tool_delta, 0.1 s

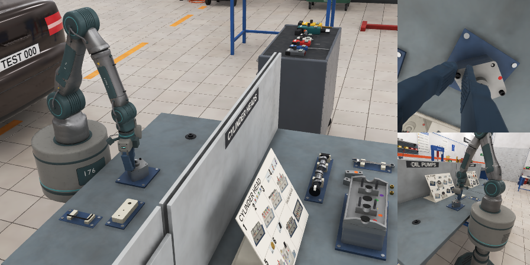R -325 1002 1627, 0 100 0, 14 0 99, 13. Base. Camera 1076, -2 46 89, 100 4 0

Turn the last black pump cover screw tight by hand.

R505493500500500500500 B500500500
